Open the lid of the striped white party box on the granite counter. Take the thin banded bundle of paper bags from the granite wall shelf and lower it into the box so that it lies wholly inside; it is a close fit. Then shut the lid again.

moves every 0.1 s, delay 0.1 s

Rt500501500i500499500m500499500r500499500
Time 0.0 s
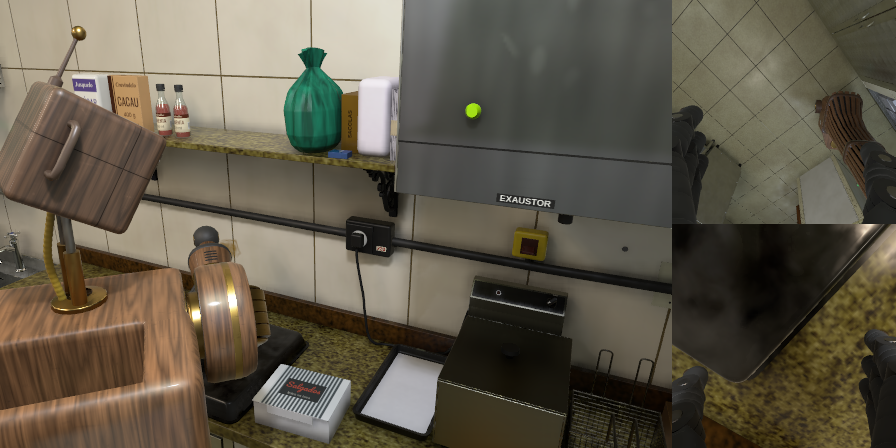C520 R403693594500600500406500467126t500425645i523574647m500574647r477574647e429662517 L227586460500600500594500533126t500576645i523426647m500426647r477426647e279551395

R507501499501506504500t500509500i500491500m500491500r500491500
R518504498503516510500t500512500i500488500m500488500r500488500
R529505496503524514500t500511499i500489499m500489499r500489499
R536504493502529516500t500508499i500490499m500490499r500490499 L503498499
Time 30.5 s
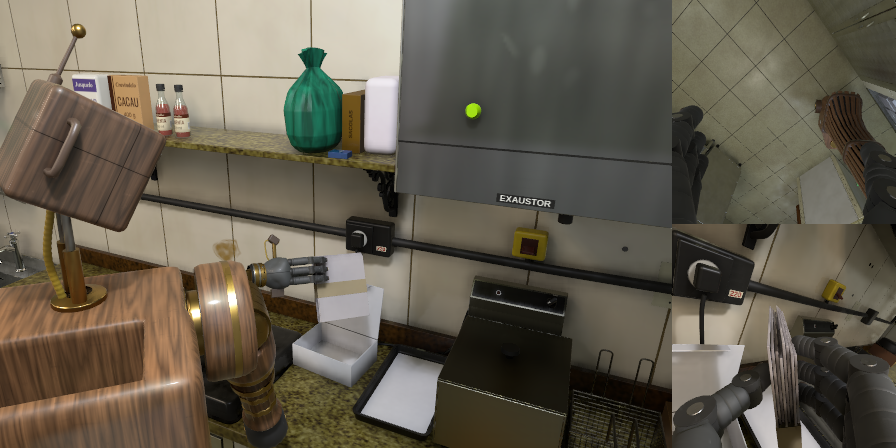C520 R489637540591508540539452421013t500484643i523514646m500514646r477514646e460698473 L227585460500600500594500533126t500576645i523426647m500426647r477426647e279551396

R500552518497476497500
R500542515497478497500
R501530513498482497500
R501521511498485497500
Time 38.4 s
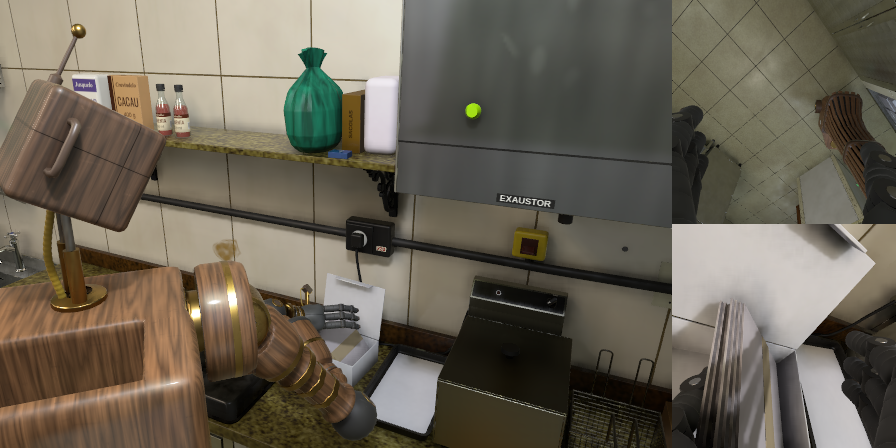C520 R502685558576544549565439455101t500440645i523559647m500558647r477558646e508683464 L227585460500600500594500533126t500576645i523426647m500426647r477426647e279551395

R497511513494496503500
R497510512494495502500
R497510510495494502500t500501500
R497509509496494502500t500499500
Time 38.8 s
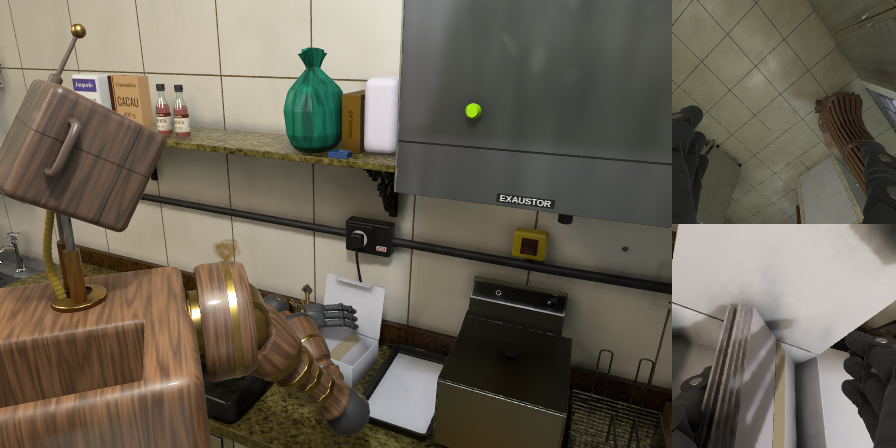C520 R500691564571552548570437466101t500440645i523559647m500558647r477558646e505684468 L227585460500600500594500533126t500576645i523426647m500426647r477426647e279551395

R498509507496495502500
R498508506496495502500
R498507505497495501500
R498507504497495501500t500499500
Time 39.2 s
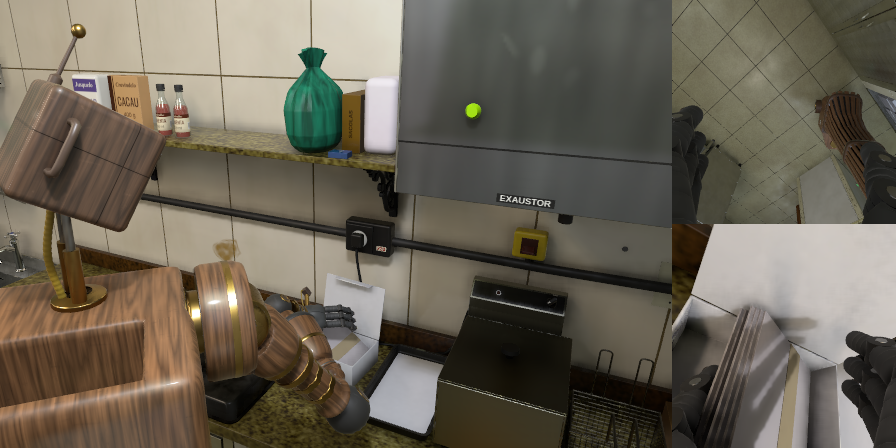C520 R499694568566556550573437474102t500439645i523559647m500558647r477558646e505683469 L227585460500600500594500533126t500576645i523426647m500426647r477426647e279551395

R498506503497495501500
R498505503498495501500
R498505502498495501500
R498505501498496501500
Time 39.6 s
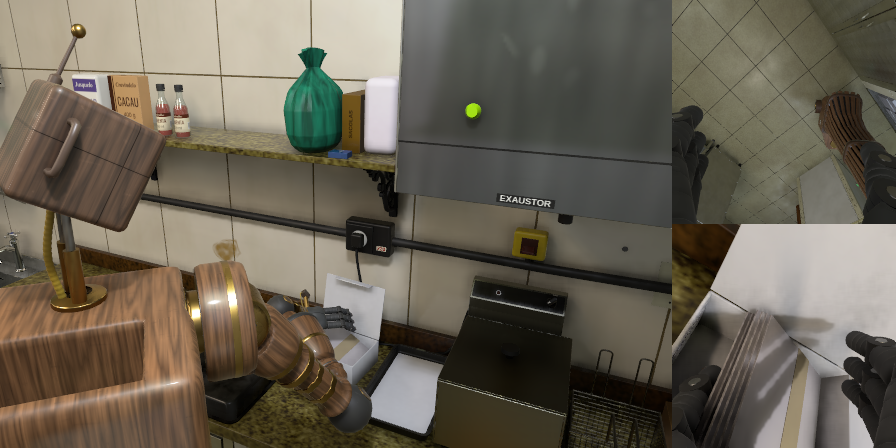C520 R498698570561560552576437484103t500438645i523559647m500558647r477558646e507683469 L227585460500600500594500533126t500576645i523426647m500426647r477426647e279551395

R498504501498496501500
R499504501498496500500
R499504500498496500500
R498503500498496500500
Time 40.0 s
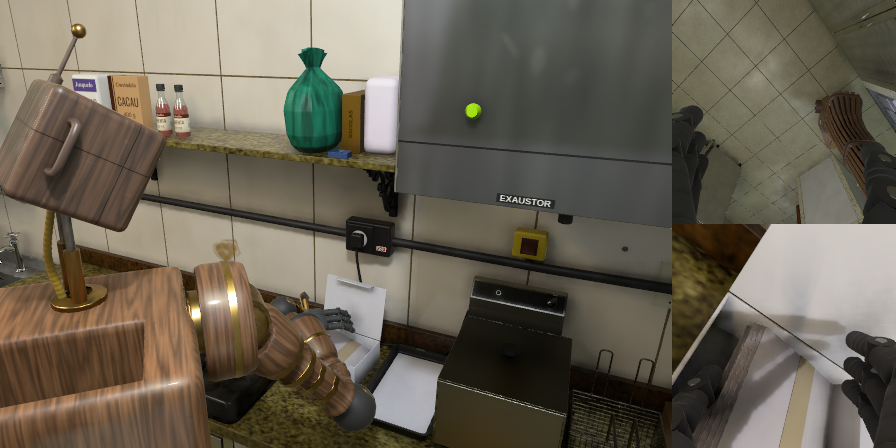C520 R497700571557562554577437490104t500437645i523559647m500558647r477558646e508681468 L228585460500600500594500533126t500576645i523426647m500426647r477426647e279550395

R497502500499496500500
R497502500499497501500
R497501500499497501500t500501499
R497500500499496501500
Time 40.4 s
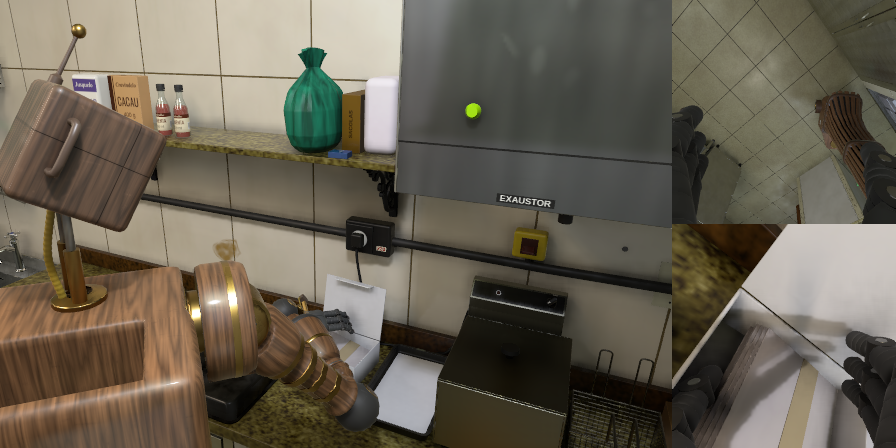C520 R496702571554563556578437496104t500437645i523559647m500558647r477558646e510680467 L227585460500600500594500533126t500576645i523426647m500426647r477426647e279551395

R496500500499496501500
R496500500499497501500
R496500500499497501500t500499500
R496498499499497501500
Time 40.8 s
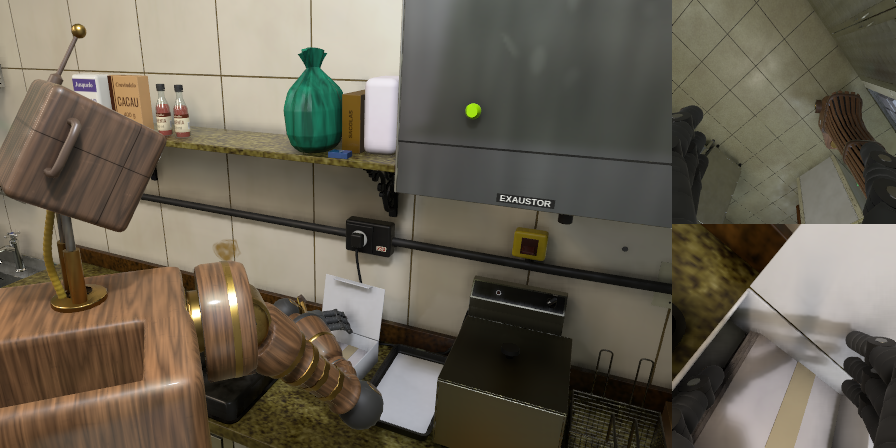C520 R494702571550565558579438501102t500439645i523559647m500558647r477558646e512679467 L227585460500600500594500533126t500576645i523426647m500426647r477426647e279551395

R496497499499497501500
R495496500499497501500
R495494500499497501500
R496491500499497502500
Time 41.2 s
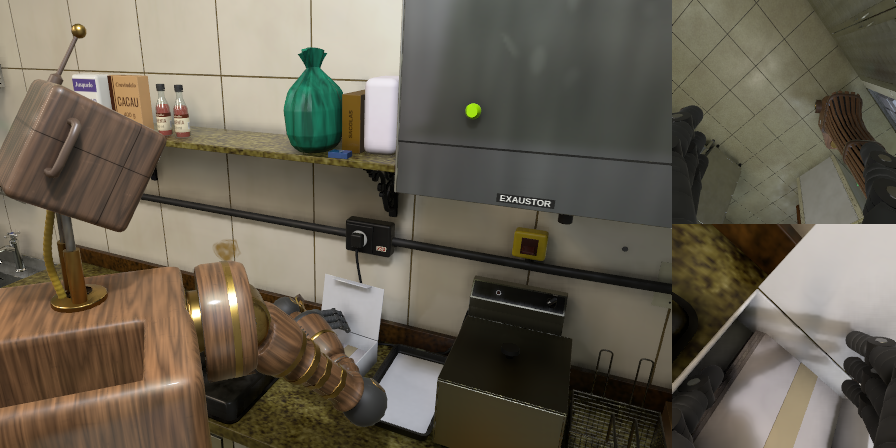C520 R492701571546566559579440507103t500438645i523559647m500558647r477558646e514677467 L228585460500600500594500533126t500576645i523426647m500426647r477426647e279551395

R496489499499497501500
R497488499499497501500
R498486499499497501500
R499483499
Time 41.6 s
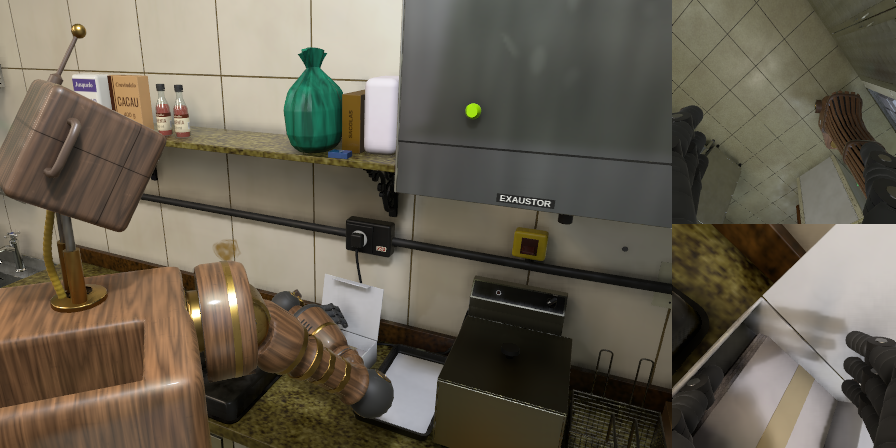C520 R491698571542568560580441511103t500438645i523559647m500558647r477558646e518672469 L227585460500600500594500533126t500576645i523426647m500426647r477426647e279551395

R499481498499499499500t500501500
R500478498498500499500
R502478497498500499500
R502486498499500499500t500501500
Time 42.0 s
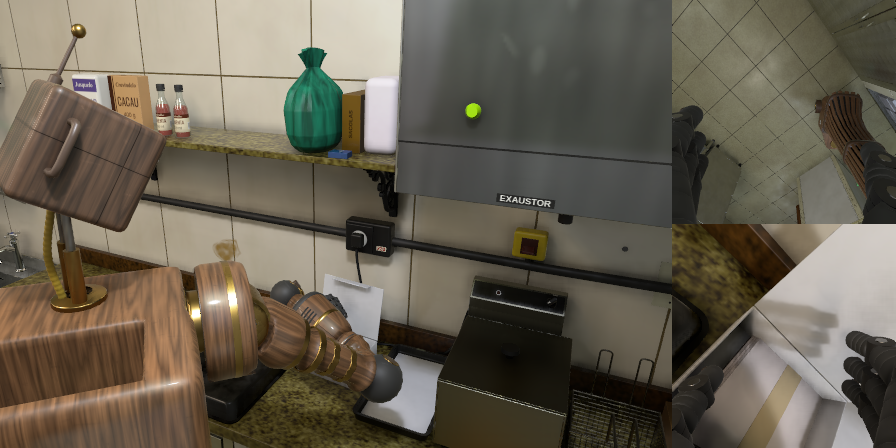C520 R490689570541569560579441514102t500439645i523559647m500558647r477558646e523665473 L227585460500600500594500533126t500576645i523426647m500426647r477426647e279551395

R501495499
hold
hold
R501491501504505501500
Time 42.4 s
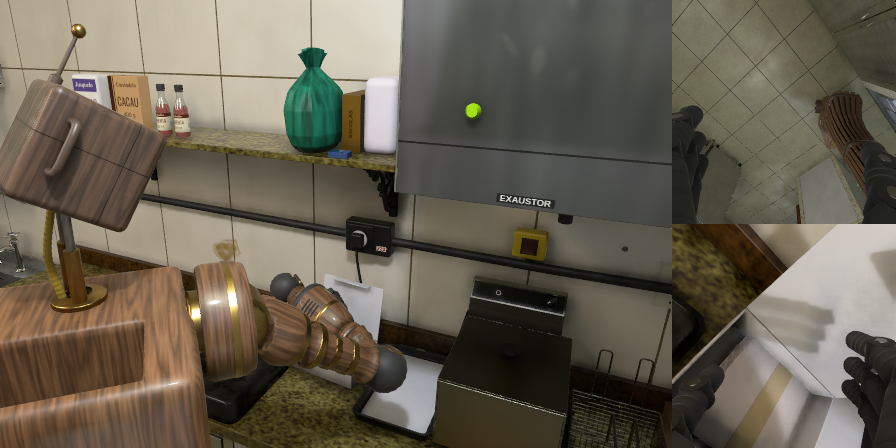C520 R491685569542569559579440514102t500439645i523559647m500558647r477558646e525661474 L227585460500600500594500533126t500576645i523426647m500426647r477426647e279551395

R503481502507510503500
R504474503509513503500
R506470505510514503500
R509469507511514504500
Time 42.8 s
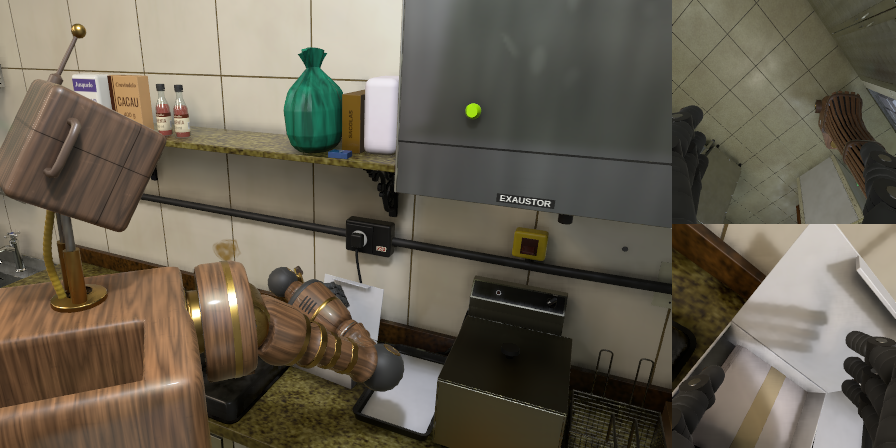C520 R492678570547565560582442499102t500439645i523559647m500558647r477558646e522663477 L227585460500600500594500533126t500576645i523426647m500426647r477426647e279550395

R511469508511514504500
R512470510510514505500
R514472512510515505500
R516476512510515505500
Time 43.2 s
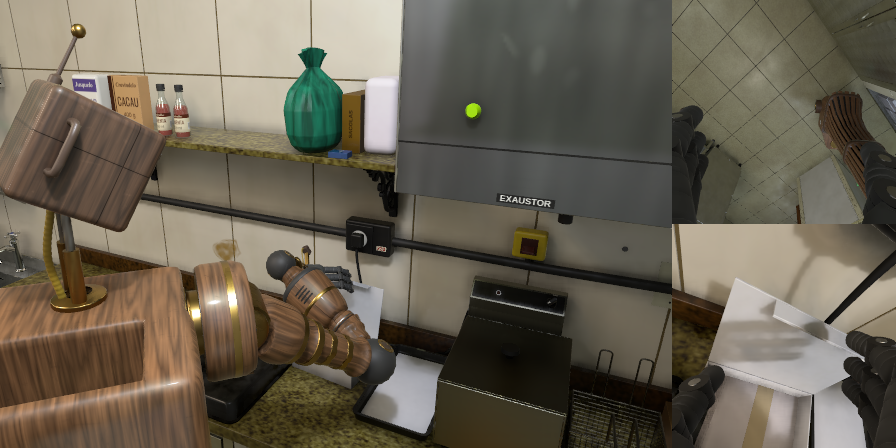C520 R496664574555560558583451472102t500439645i523559647m500558647r477558646e519662483 L227585460500600500594500533126t500576645i523426647m500426647r477426647e279551395

R517479512510514505500
R520484513509515506500
R522490513508515506500
R521498510506514505500
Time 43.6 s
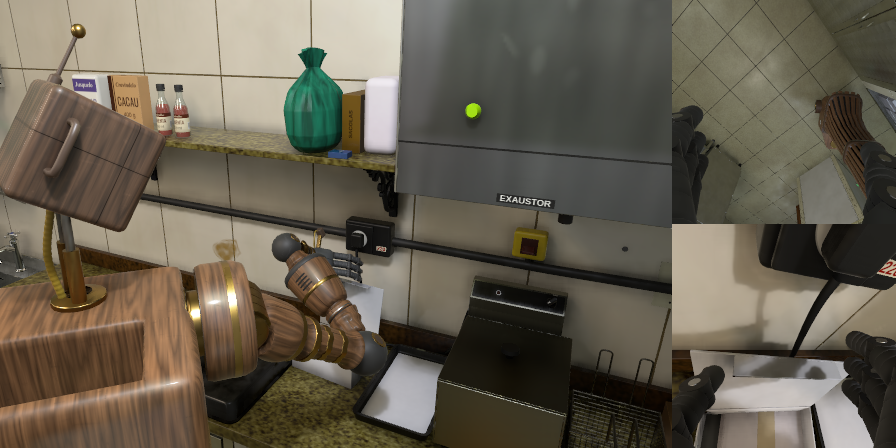C520 R503655579562557554578462451102t500439645i523559647m500558647r477558646e515662490 L227585460500600500594500533126t500576645i523426647m500426647r477426647e279551395

R520505505504513504500
R516510497502510503500
R510511489501505501500
R500506483502499497500
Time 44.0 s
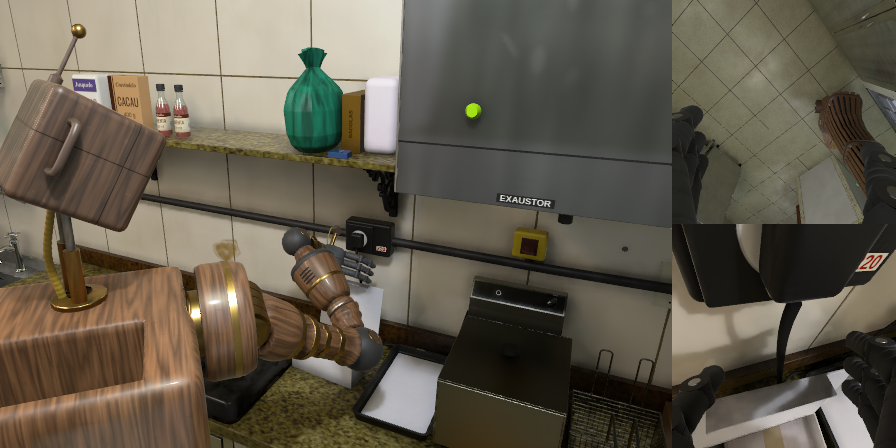C520 R513657582568559544567473431102t500439645i523559647m500558647r477558646e514661492 L227585460500600500594500533126t500576645i523426647m500426647r477426647e279551395

R491501478504495493500
R484499475505492490500
R480502472504491489500
R477509470503492490500
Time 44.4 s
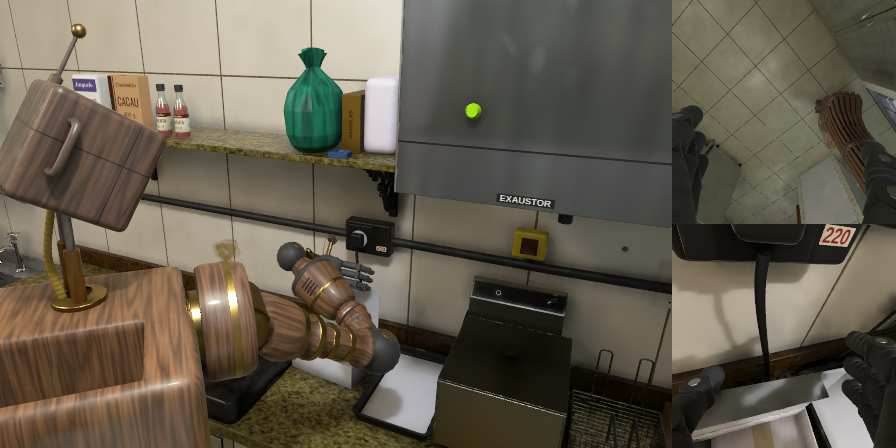C520 R510657573570549551569471434101t500440645i523559647m500558647r477558646e523657483 L227585460500600500594500533126t500576645i523426647m500426647r477426647e279550396

R477516468502492492500
R481523468501493495500
R486527470500495497500
R490531472498497499500
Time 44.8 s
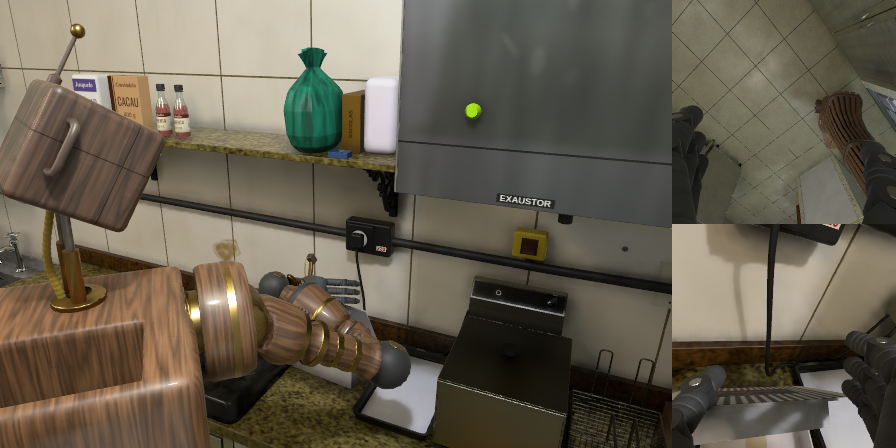C520 R500664559568538562573465441101t500440645i523559647m500558647r477558646e527659472 L227585460500600500594500533126t500576645i523426647m500426647r477426647e279551396

R494533475497497500500
R497531480497498500500
R500528485497499500500
R502523490497500501500
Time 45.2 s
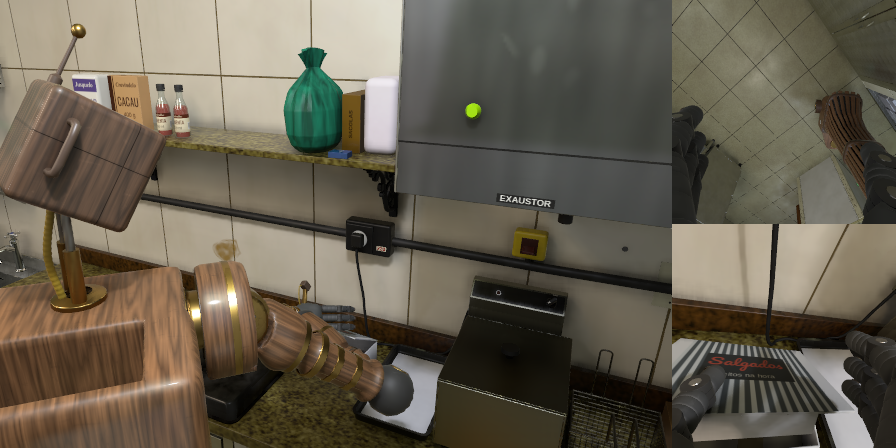C520 R497676550566539564575463445101t500440645i523559647m500558647r477558646e526666459 L227585460500600500594500533126t500576645i523426647m500426647r477426647e279550396

R502517494497500501500
R502513496
R502510496499500500500
R501507497
